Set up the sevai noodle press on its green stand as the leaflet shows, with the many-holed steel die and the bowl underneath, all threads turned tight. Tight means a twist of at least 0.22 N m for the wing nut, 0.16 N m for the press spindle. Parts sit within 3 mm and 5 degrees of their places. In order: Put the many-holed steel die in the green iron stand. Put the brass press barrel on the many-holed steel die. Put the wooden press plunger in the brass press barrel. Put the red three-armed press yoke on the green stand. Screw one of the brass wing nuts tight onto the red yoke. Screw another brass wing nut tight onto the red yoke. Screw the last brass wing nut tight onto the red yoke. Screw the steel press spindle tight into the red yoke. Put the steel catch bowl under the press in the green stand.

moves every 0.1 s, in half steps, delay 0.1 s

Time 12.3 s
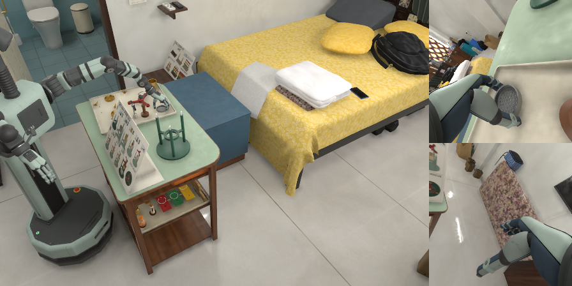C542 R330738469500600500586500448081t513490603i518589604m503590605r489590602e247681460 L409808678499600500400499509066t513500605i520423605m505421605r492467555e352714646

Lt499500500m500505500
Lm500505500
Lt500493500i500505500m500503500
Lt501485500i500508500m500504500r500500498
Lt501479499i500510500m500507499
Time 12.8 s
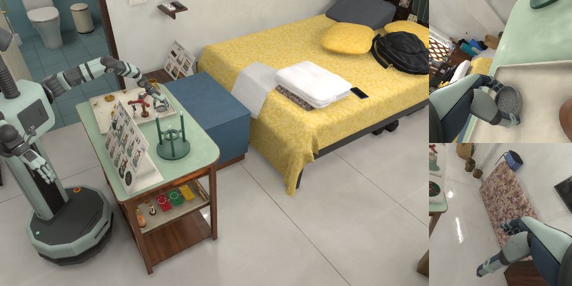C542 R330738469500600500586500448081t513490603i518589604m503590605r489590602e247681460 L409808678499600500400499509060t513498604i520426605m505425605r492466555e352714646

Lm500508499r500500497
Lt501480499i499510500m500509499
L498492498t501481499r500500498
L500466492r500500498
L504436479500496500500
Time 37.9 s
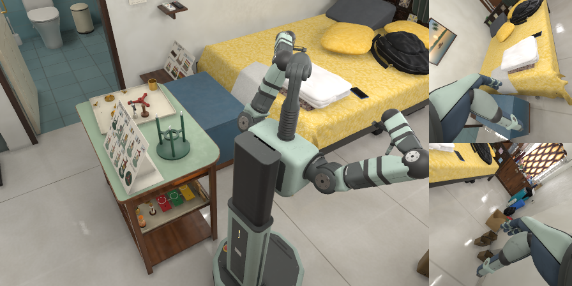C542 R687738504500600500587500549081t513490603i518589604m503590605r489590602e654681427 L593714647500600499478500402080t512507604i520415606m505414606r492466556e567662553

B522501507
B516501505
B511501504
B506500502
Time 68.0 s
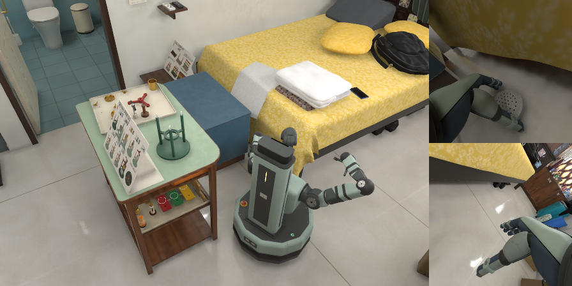C542 R713898620500600500576500565081t513490603i518589604m503590605r489590602e696841539 L581999740538592508520500402080t513508604i520415606m506415605r492466555e571893698

hold
L500498500501502504500
L500498500500508512500
L502498500500512518500
L502498502498514523500
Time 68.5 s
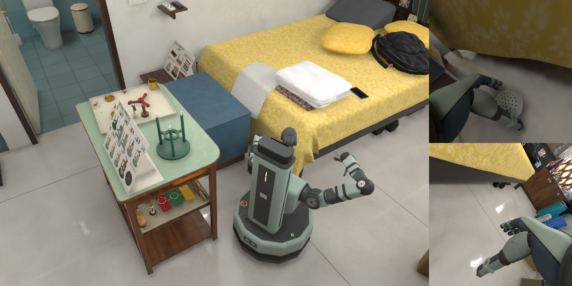C542 R713898620500600500576500565081t513490603i518589604m503590605r489590602e696841539 L581999740534594507517501401079t513507604i520415606m506415605r492466555e572892698

L502498502499516525500
L502498500499516525500
L504498499499516525500
L504500499499516525500
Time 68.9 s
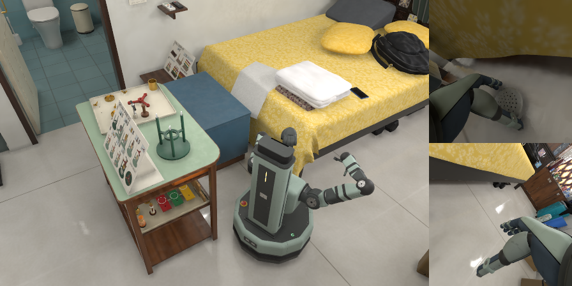C542 R713898620500600500576500565081t513490603i518589604m503590605r489590602e696841539 L581999740518598503506502400079t513507604i520415606m506415605r492466555e578890697

L504500501499516525500
L502500500498514521500
L502498500499510515500
hold
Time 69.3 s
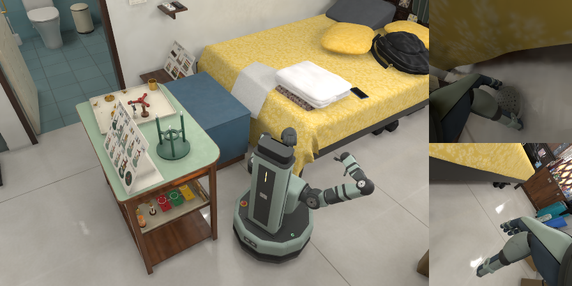C542 R713898620500600500576500565081t513490603i518589604m503590605r489590602e696841539 L581999740502600500495500400079t513507604i520415606m506415605r492466555e584890695

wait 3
L500500498
L499500496
L499502494
L501502496
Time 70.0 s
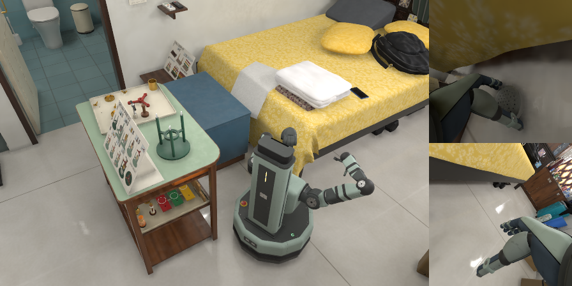C542 R713898620500600500576500565081t513490603i518589604m503590605r489590602e696841539 L581999739500600500494500400079t513507604i520415606m506415605r492466555e585890694

L501504496
L500504498
L500504500
L500498500
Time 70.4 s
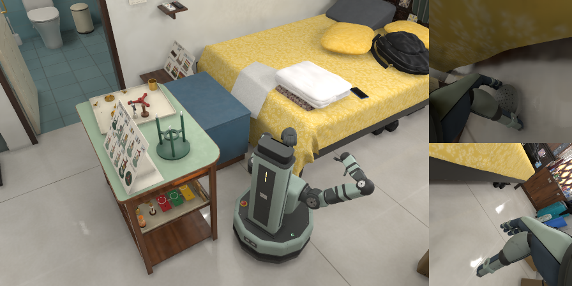C542 R713898620500600500576500565081t513490603i518589604m503590605r489590602e696841539 L581999739500600500494501400079t513507604i520415606m506415605r492466555e585890694

hold
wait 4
Lt500498500m500503500
L500500500t500496500i500503500m500505500
Lt500496500
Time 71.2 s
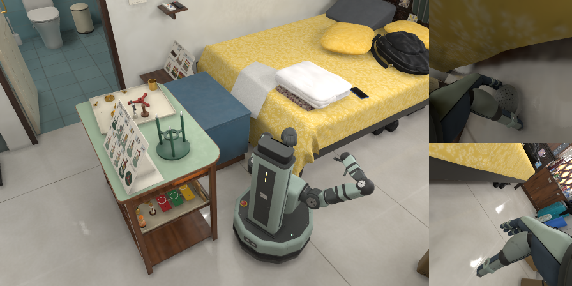C542 R713898620500600500576500565081t513490603i518589604m503590605r489590602e696841539 L581999739500600500494500400078t513506605i520415606m506415605r492466555e585890694

Lt500496499m500505500
Lt500496500i500503499m500505500
Lt499495500m500505500
Lt499494500i500504500m500505500
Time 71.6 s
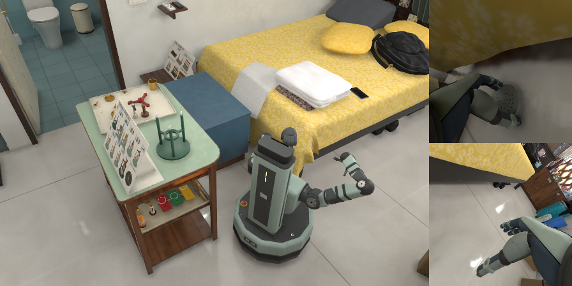C542 R713898620500600500576500565081t513490603i518589604m503590605r489590602e696841539 L581999739500600500494500400068t513500604i520419606m506421605r492466555e585890694

Lt500499500i500505500m500505500
Lt500501500i500506500m500505500
Lm499500500
Lt500491500i500501500m500502500
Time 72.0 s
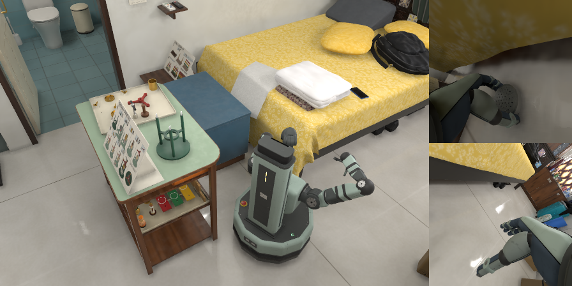C542 R713898620500600500576500565081t513490603i518589604m503590605r489590602e696841539 L581999739500600500494500400062t513499604i520424605m506424605r492466555e585890694

Lt501480500i499504501m500506500r500500498
Lt502471497i499509500m500511499
Li499512500m500512499r500500497
Lt501475497i499514500m500514499
L498500500r500500498
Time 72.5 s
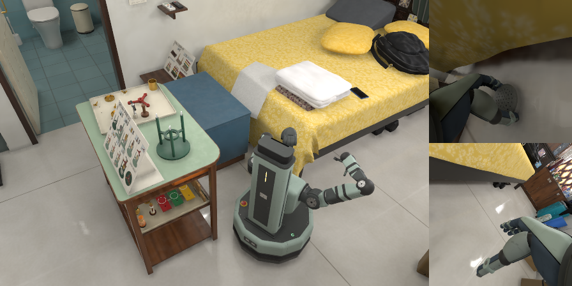C542 R713898620500600500576500565081t513490603i518589604m503590605r489590602e696841539 L581999739500600500494500400058t513495605i520424605m505424605r492466552e585890694

Lr500500498
Lr500500498
hold
Lr500500498
hold
hold
Lr500499499
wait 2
L500486500
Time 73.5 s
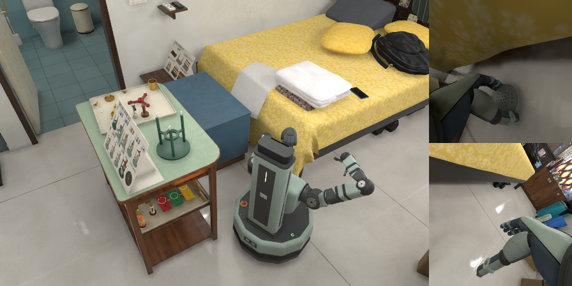C542 R713898620500600500576500565081t513490603i518589604m503590605r489590602e696841539 L581999739500600500494500400058t513495605i521425606m506424605r492465548e585890694

L500468498r500499499
L501442496500502500500
L498426490500506500500
L494416479500512500500
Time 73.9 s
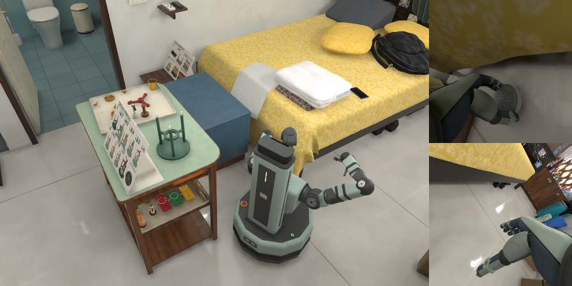C542 R713898620500600500576500565081t513490603i518589604m503590605r489590602e696841539 L581997738500600500493500400058t513495605i521425606m506424605r492464547e585884694

L489418466500516500500
L487420458500520500500
L485422454500522500500
L487420454500522500500
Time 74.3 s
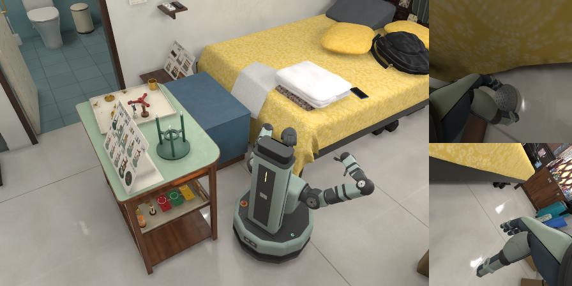C542 R713898620500600500576500565081t513490603i518589604m503590605r489590602e696841539 L579981731500600500481500402058t513495605i520425606m506424605r492464547e584868692

L487422454500522500500
L487424456500520500500
L487428456500520498500
L489438464500518498500
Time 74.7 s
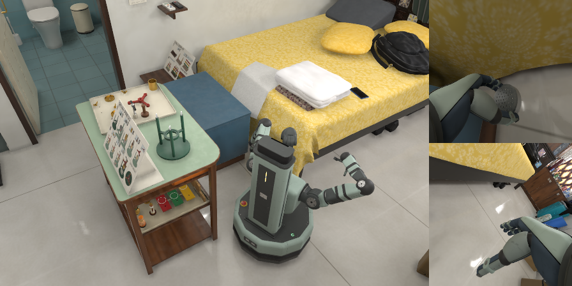C542 R713898620500600500576500565081t513490603i518589604m503590605r489590602e696841539 L576965721500600500466500406058t513495605i520425606m506424605r492464547e578852687

L490454471500514500500
L495474485
hold
hold
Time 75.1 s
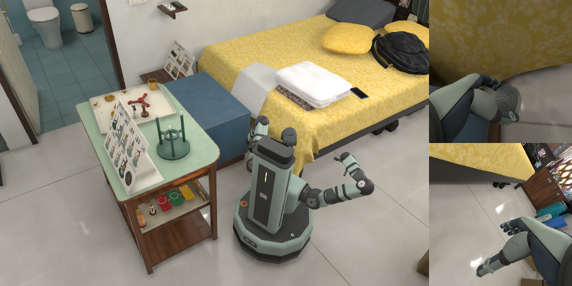C542 R713898620500600500576500565081t513490603i518589604m503590605r489590602e696841539 L574957716500600500459500409058t513495605i520425606m506424605r492464547e573843682

hold
L500498498
hold
R500494498 L500494500e506500501
R500488498e500488502 L500488500e506492501
R500480500e500480502 L500478500e504482501
R500472500e500472502 L500470500e500474502
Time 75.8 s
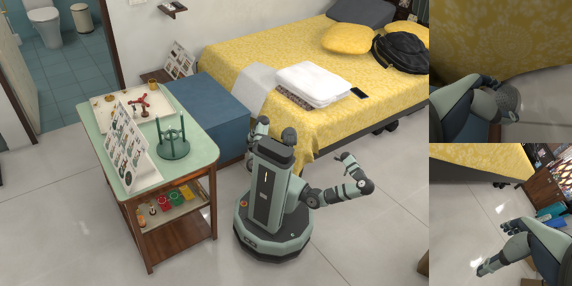C542 R713897620500600500576500565081t513490603i518589604m503590605r489590602e696840539 L574956716500600500459500409058t513495605i520425606m506424605r492464547e574842682

R500464500e500466502 L500464500e500466502
R498456498e500460502 L500456500e500460500
R498450498e498456500 L500450500e501454496
R500446498e496454501 L498444500e503450493
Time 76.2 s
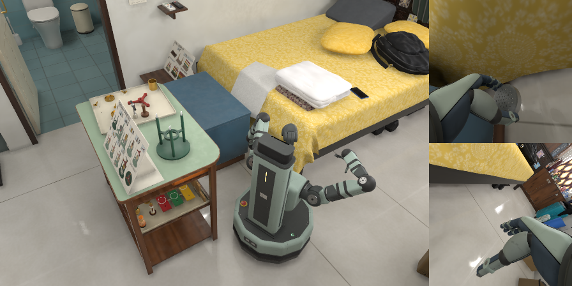C542 R713890620500600500576500565081t513490603i518589604m503590605r489590602e696833539 L575949716500600500459500409058t513495605i520425606m506424605r492464547e574835682

R500450500e498454500 L498448498e501452496
R500452500e498454502 L500450498e502454498
R500454500e500456502 L500454500e500456500
R500454498e500456502 L500454500e500458500
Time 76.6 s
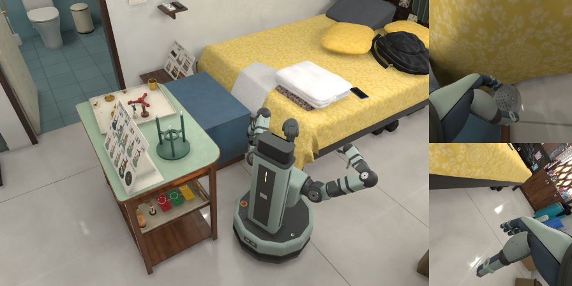C542 R713879620500600500576500565081t513490603i518589604m503590605r489590602e695823539 L574939716500600500459500409058t513495605i520425606m506424605r492464547e574825681

R500458498e502458502 L500458500e501460504
R500458498e502456502 L500458498e501460504
R500456498e500456502 L500454500e500456502
R498452498e500454502 L500450500e502454498
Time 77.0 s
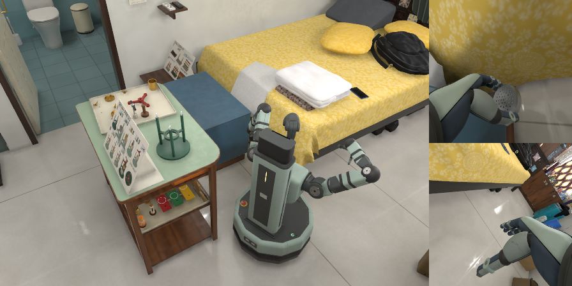C542 R713870620500600500576500565081t513490603i518589604m503590605r489590602e695814539 L574930716500600500459500409058t513495605i520425606m506424605r492464547e574816681

R498450498e498454502 L500450500e502454498
R500454500e500456502 L500454498e502456500
R500458500e500456502 L498456498e500460502
R500456500e500456502 L500454500e502458502
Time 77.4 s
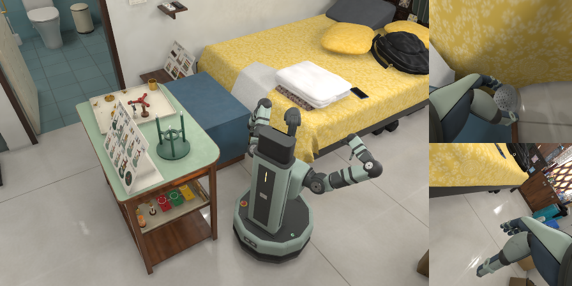C542 R713861620500600500576500565081t513490603i518589604m503590605r489590602e695805539 L575920716500600500459500409058t513495605i520425606m506424605r492464547e574806681

R500456498e500456502 L500456500e500458502
R500454498e500456502 L500454500e500456500
R500456498e500458502 L498456498e500458502
R498454498e500456502 L500452498e502456500
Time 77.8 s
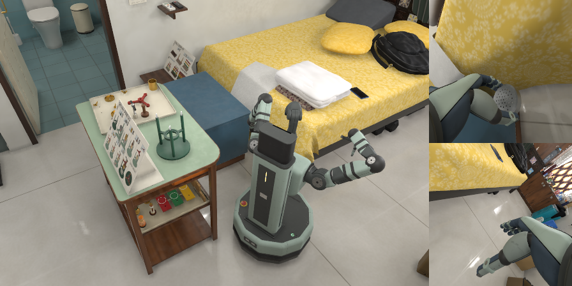C542 R713852620500600500576500565081t513490603i518589604m503590605r489590602e695795539 L575911716500600500459500409058t513495605i520425606m506424605r492464547e574797681

R498454498e500456502 L500452498e502456500
R500454498e500454502 L500452500e502456500
R500454500e500454502 L500454500e500458502
R500452500e500454502 L500452500e500456500
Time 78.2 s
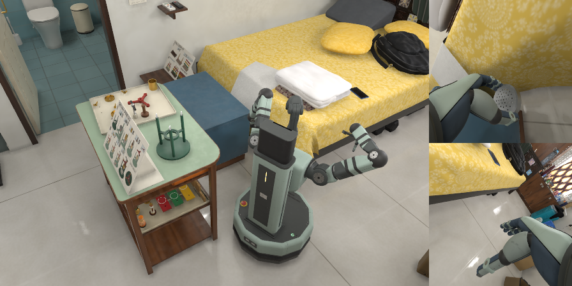C542 R713842620500600500576500565081t513490603i518589604m503590605r489590602e695786539 L575901716500600500459500409058t513495605i520425606m506424605r492464547e574788681

R500454498e500456502 L498454498e500458502
R500456498e500456502 L498454498e502458502
R500454498e500456502 L500454498e502456500
R498456498e500456502 L500456500e502458500
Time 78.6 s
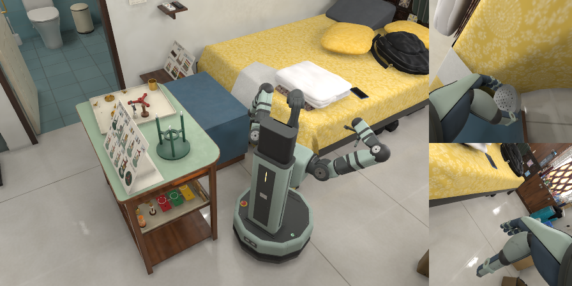C542 R713833620500600500576500565081t513490603i518589604m503590605r489590602e695777539 L574892716500600500459500409058t513495605i520425606m506424605r492464547e574779681

R498456498e500458502 L500456500e500458500
R500458500e500458502 L500456500e500460502
R500460500e502458502 L500458498e501460504
R500466498e505460503 L500464498e502466508
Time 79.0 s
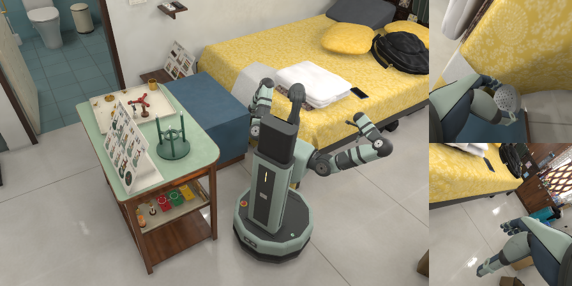C542 R713824620500600500576500565081t513490603i518589604m503590605r489590602e695768539 L575883716500600500459500409058t513495605i520425606m506424605r492464547e574770681

R500472498e504468501 L500472500e502474508
R500480498e502478502 L500482500e501484506
L498490498e500492502
Le502498500
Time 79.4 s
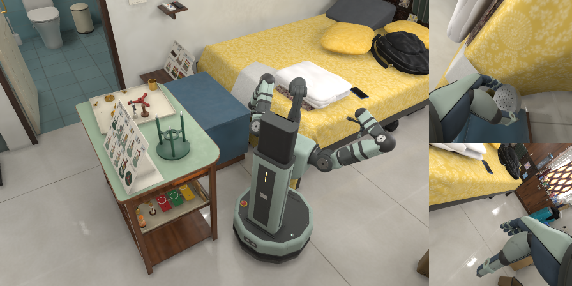C542 R713818620500600500576500565081t513490603i518589604m503590605r489590602e696761539 L575878716500600500459500409058t513495605i520425606m506424605r492464547e574764682

hold
hold
hold
R498494498 L500494498
R498490498e498492502 L500488498e500492498
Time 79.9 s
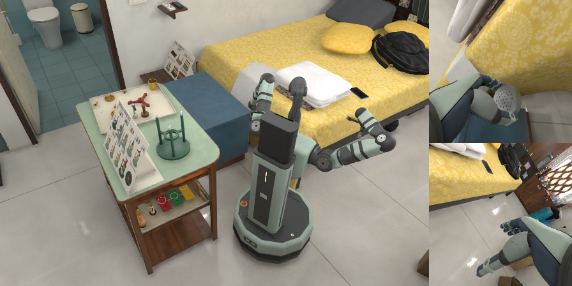C542 R713818620500600500576500565081t513490603i518589604m503590605r489590602e696761539 L574877716500600500459500409058t513495605i520425606m506424605r492464547e574764682

R500482498e500484502 L500482500e500484500
R500474498e500474502 L500474500e500476502
R500466498e500468502 L500466498e502470502
R498460498e500460502 L500458498e502462500
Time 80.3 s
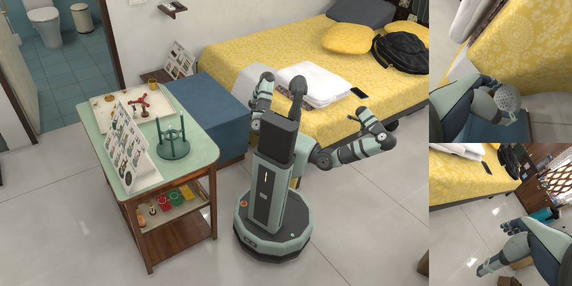C542 R713815620500600500576500565081t513490603i518589604m503590605r489590602e696758539 L575874716500600500459500409058t513495605i520425606m506424605r492464547e574760682

R498452498e500456502 L498452498e502454498
R500446500e498452502 L500444500e501450494
R500444500e496452503 L500444500e503448493
R500448498e498454502 L500448498e503452495
